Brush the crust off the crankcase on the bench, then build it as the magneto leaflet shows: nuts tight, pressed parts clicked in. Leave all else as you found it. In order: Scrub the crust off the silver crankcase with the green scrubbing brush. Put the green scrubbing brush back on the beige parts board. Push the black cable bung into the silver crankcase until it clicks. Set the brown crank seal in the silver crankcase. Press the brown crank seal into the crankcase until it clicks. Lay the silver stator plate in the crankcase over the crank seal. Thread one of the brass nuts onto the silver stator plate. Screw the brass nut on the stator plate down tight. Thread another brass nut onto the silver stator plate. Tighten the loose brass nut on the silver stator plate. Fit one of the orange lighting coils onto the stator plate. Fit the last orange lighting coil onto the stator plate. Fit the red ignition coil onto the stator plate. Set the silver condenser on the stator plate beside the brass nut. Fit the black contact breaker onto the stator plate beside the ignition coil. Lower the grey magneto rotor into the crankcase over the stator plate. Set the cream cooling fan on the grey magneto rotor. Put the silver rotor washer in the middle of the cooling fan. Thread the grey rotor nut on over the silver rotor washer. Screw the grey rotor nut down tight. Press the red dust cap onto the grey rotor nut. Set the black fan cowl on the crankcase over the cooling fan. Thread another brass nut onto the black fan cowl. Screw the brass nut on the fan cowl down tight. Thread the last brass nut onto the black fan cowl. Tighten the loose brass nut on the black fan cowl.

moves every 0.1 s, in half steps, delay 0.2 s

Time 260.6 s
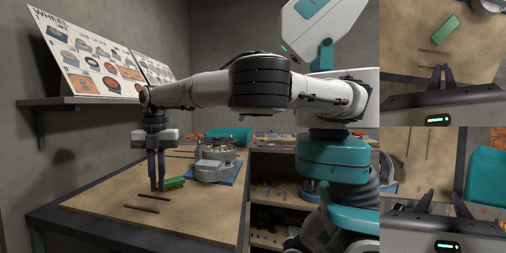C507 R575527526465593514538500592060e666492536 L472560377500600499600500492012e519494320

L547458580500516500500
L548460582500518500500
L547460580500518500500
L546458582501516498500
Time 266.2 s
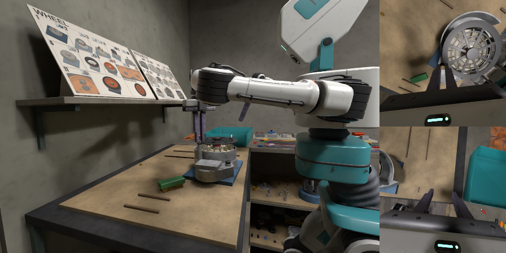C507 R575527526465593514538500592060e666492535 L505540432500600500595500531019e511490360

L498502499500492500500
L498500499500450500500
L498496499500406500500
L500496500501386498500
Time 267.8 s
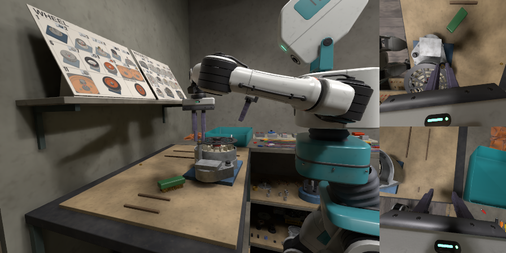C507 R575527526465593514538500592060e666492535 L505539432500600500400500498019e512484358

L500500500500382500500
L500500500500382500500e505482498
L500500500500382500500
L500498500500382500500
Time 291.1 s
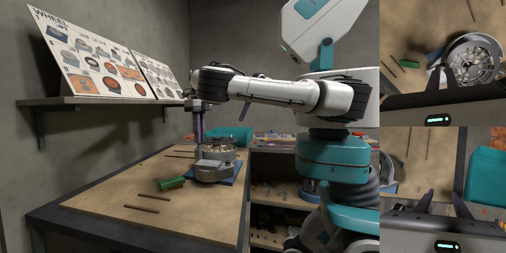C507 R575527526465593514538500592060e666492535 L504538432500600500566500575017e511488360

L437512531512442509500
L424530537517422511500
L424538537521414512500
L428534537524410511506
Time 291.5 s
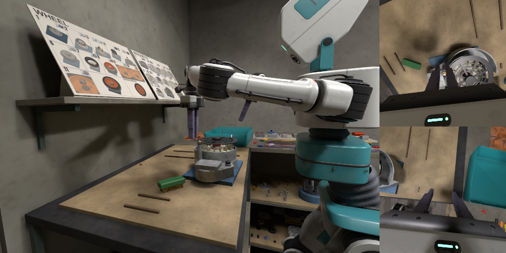C507 R575527526465593514538500592060e666492535 L491539439493600506530496595017e511489363

L433530534529410509500
L437528531532412506500
L437528530535414505500e498516495
L439526530536416501500
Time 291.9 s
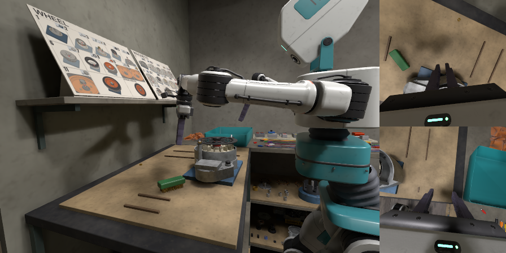C507 R575527526465593514538500592060e666492535 L476546447479596516465477591017e510493364

L442524529539416498500
L444526530542418497500
L442524529546418496500
L441524531550420493500
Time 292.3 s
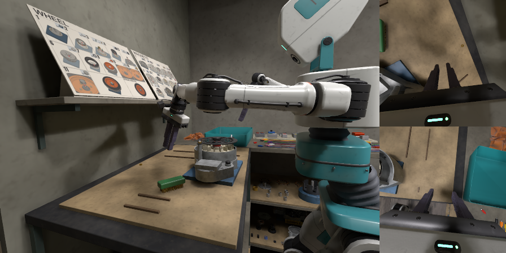C507 R575527526465593514538500592060e666491535 L465551452468592525423460550023e510498365

L439524530550424491500
L438526532554426488500
L433528534556426487500
L428530537557430485500
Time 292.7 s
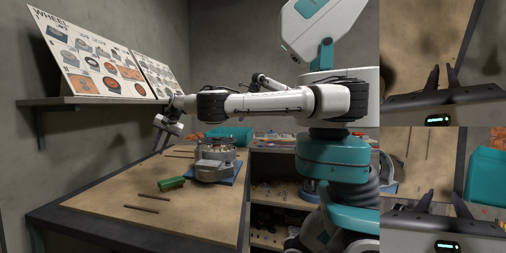C507 R575527526465593514538500592060e666491535 L452557459456583534410460482023e510506367

L427532539554438487500
L431530536549448489500
L448522525533466491500
L466514515519482495500
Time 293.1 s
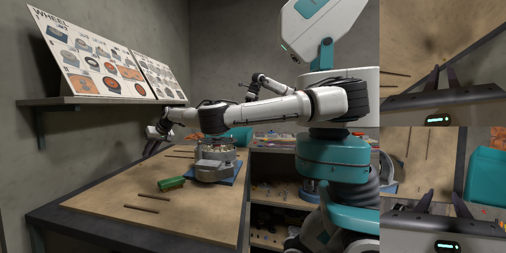C507 R575527526465593514538500592060e666491535 L434564468445572542433492426023e513514377

L484506509509492499500
hold
hold
hold
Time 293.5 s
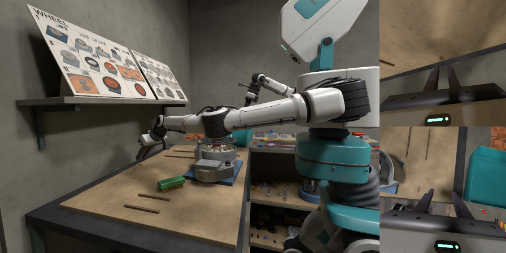C507 R575527526465593514538500592060e666491535 L430566470443570543440500420023e515515382

L500512500
L498524499500502500500
L498528499
L498526499
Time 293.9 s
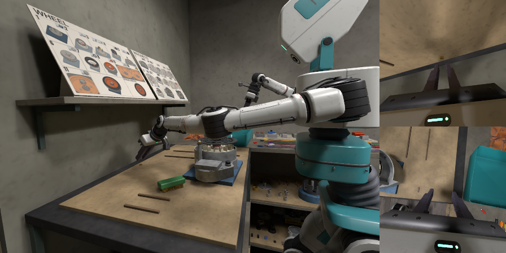C507 R575527526465593514538500592060e666491535 L430569470443570544439500421023e516517382

L502516501
L499506502500500500477
hold
L500500500
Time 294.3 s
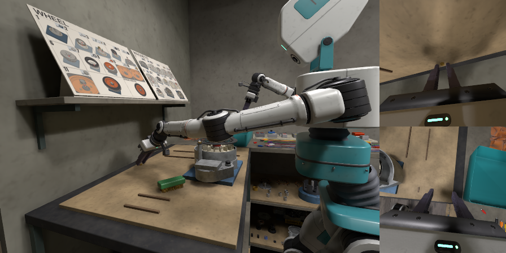C507 R575527526465593514538500592060e666491535 L429573470443570544439500421023e516518383

hold
hold
hold
L500498500
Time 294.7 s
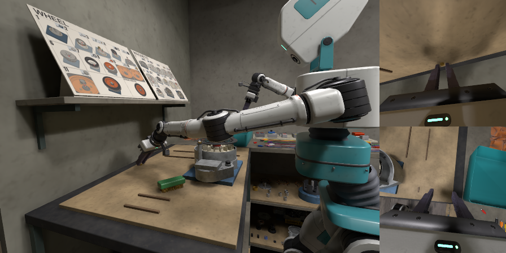C507 R575527526465593514538500592060e666491535 L430573470443570544439500421012e516518383

L503486499
L510470497
L532458489
L555450478
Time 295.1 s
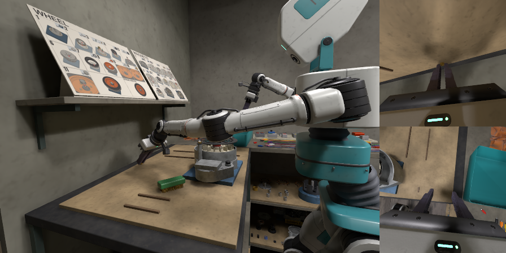C507 R575527526465593514538500592060e666491535 L430569470443569544439500421012e515517381

L571446471500502500500
L577446472499504497500
L581446473495510496500
L584446472493518495500
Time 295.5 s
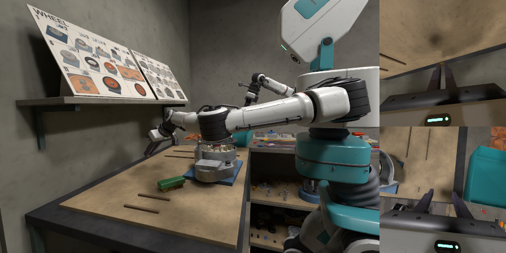C507 R575527526465593514538500592060e666491535 L447556464444570545437500422012e511514365

L585446473492524493500
L585446475492528493500
L588448476492532493500e500468455
L593452480494536493500e503472454
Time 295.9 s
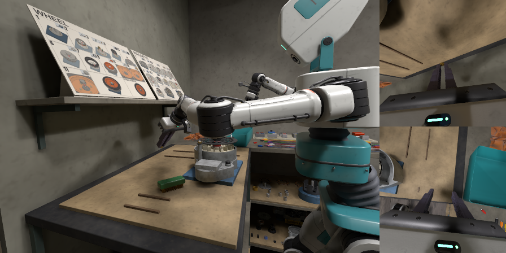C507 R575527526465593514538500592060e666491535 L465544458455574550424498435012e510508352

L597458486496538494500e504476463
L602464492496540494500e504486474
L606472498498540495500e503492480
L610480504500540496500
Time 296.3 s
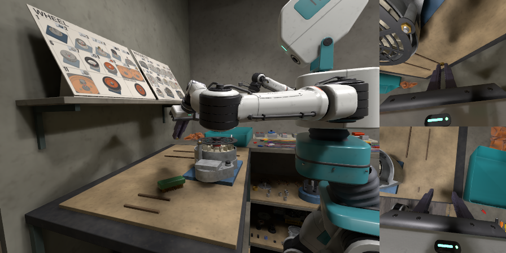C507 R575527526465593514538500592060e666492535 L484536455471577557411499455012e511504344

L609488512503540497500
L609496516505540498500
L609498518507538498500
L608500520507536498500
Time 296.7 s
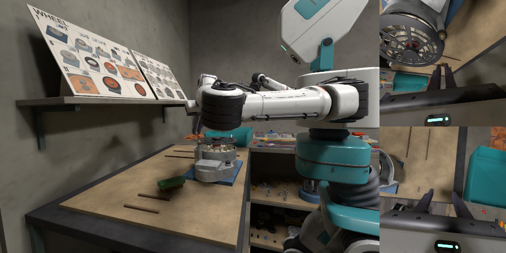C507 R575527526465593514538500592060e666492535 L508533456490576564401501483012e511504341

L607500522509532499500
L604502520508528501500
L594502517506522500500
L582502514506516500500
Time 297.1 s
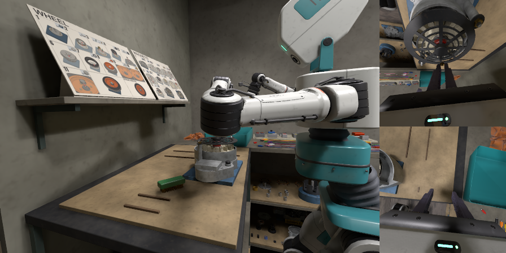C507 R575527526465593514538500592060e666492535 L534533461507571570400500510012e511507344

L557502509504510500500e498500512
L535500505503506499500
L514498503
hold
